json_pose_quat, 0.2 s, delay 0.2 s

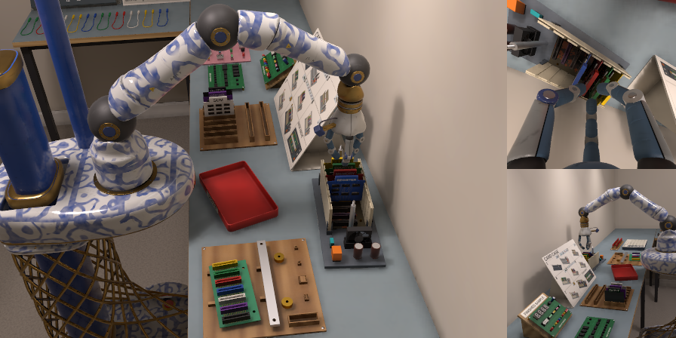R 624 3 161, -1 0 -100, 7 100 0, 20, tips 0 -18 147, 16 9 147, -16 9 147. Base. Camera 320 -1063 1003, 5 78 -63, 100 -9 -3
{"arm": {"position": [0.624, 0.003, 0.161], "rotation": [0.007, -0.033, -0.999, 0.000], "gripper": 0.020, "thumb": [0.000, -0.018, 0.147], "index": [0.016, 0.009, 0.147], "middle": [-0.016, 0.009, 0.147]}, "base": [0.000, 0.000, 0.000]}

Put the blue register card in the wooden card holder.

{"arm": {"position": [0.640, -0.023, 0.144], "rotation": [0.003, -0.038, -0.999, -0.001], "index": [0.015, 0.009, 0.146], "middle": [-0.015, 0.009, 0.146]}}
